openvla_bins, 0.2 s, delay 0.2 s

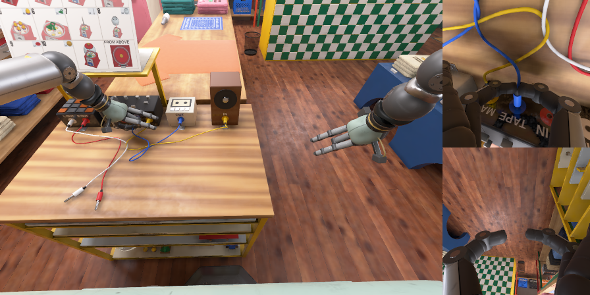R 406 -8 583, 11 37 92, -99 9 9, 25, tips 0 -22 128, 23 102 129, 0 20 131, -23 102 129. L -346 -78 730, 32 45 84, -95 17 27, 0, tips 0 11 128, 23 -95 136, 0 -6 130, -23 -96 135. Base. Camera 542, 0 -64 -77

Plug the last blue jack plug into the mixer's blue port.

128 128 128 128 128 128 50 128 128 128 128 128 128 128 128 128 128 128 128 127 124 132 128 128 128 0 128 128 128 128 129 129 128 128 128 128 128 128 128 128 128
